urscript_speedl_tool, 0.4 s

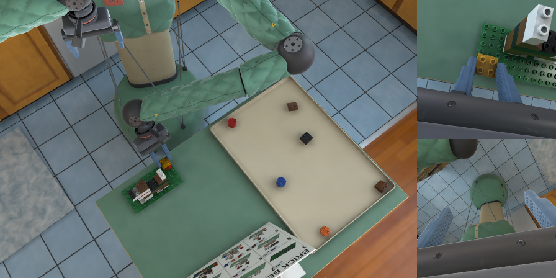R -318 885 659, 0 100 0, -97 0 -22, 110. L -188 1278 487, 30 86 -41, -81 0 -59, 31. Camera 1335, -3 91 40, 100 3 0

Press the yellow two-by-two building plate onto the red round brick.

speedl(in_tool([0.000, -0.001, 0.000, 0.00, 0.00, 0.00]), a=5) # right
rq_move(0) # right
speedl(in_tool([0.000, -0.005, 0.002, 0.00, 0.00, 0.00]), a=5) # left
rq_move(254) # left
